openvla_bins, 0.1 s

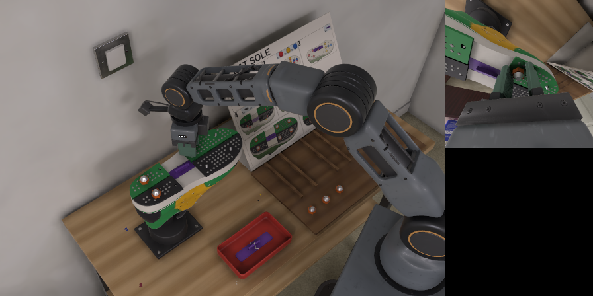R -78 -6 1169, 1 64 77, 14 -76 63, 27. Camera 1118, -1 -64 -77

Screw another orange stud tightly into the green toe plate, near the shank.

128 128 128 128 99 94 73
